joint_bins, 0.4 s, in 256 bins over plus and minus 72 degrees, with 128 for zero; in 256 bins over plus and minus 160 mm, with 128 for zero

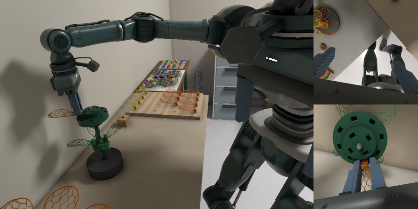R joints 99 23 -97 53 99 -92 35, 608 -202 237, -1 0 -100, 10 100 0, 16. L joints -10 133 32 127 134 -77 48, 311 236 345, 0 0 -100, -1 -100 0, 110. Torso joints 436. Base. Camera 512 404 518, -23 -86 -46, -95 30 -9

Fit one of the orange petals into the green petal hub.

135 131 126 133 133 124 126 110 128 128 128 128 128 128 128 255 127 128 128 128
